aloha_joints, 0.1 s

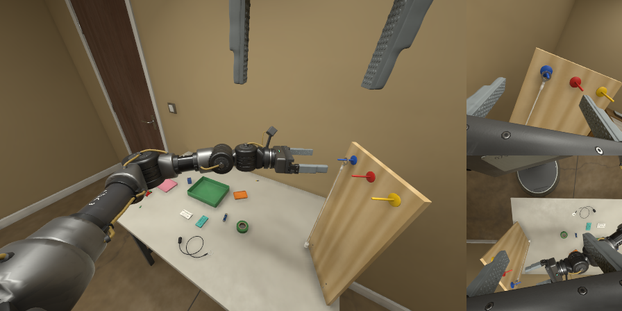R joints 161 0 -124 72 67 107 -60, 317 8 1541, 0 0 -100, 0 100 0, 110. L joints 81 24 -83 96 -3 10 -89, 583 -103 1291, 15 -99 5, -98 -14 15, 110. Torso joints 834. Base. Head 16 32. Camera 136 25 1552, 81 24 -53, 28 -96 0
[1.410, 0.418, -1.442, 1.676, -0.055, 0.173, -1.551, 1.00, 2.812, -0.008, -2.169, 1.258, 1.169, 1.861, -1.040, 1.00, 0.834, 0.000, 0.000, 0.000, 0.282, 0.559]

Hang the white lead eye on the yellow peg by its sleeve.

[1.414, 0.393, -1.475, 1.686, -0.047, 0.103, -1.649, 1.00, 2.811, -0.008, -2.169, 1.257, 1.169, 1.861, -1.041, 1.00, 0.834, 0.000, 0.000, 0.000, 0.283, 0.559]
